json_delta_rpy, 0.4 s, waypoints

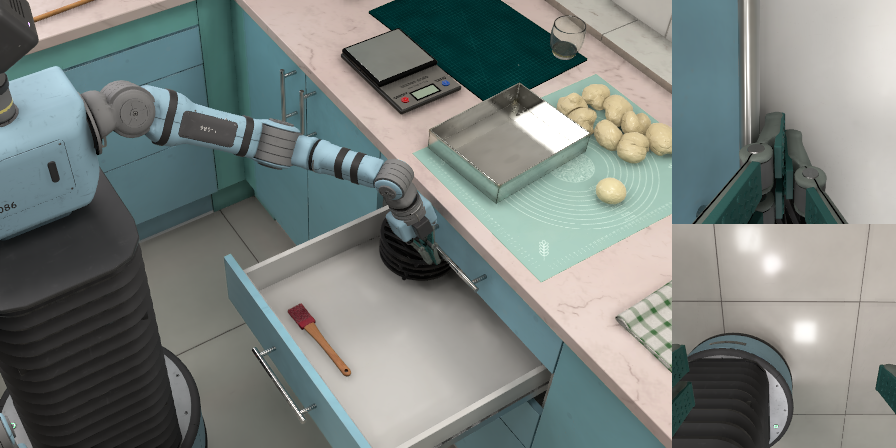R 454 -213 140, 0 0 -100, 0 -100 0, 120. L 365 677 164, 19 30 -93, 3 -95 -31, 0. Camera 1342 -170 1614, -58 37 -73, 53 85 1

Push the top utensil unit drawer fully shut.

{"right": {"position": {"x": 0.5, "y": 1.4, "z": 0.3}, "rotation": {"roll": -0.1, "pitch": 0.0, "yaw": 0.0}}, "left": {"position": {"x": 8.2, "y": -40.5, "z": -1.9}, "rotation": {"roll": -0.4, "pitch": 0.2, "yaw": 0.1}}}
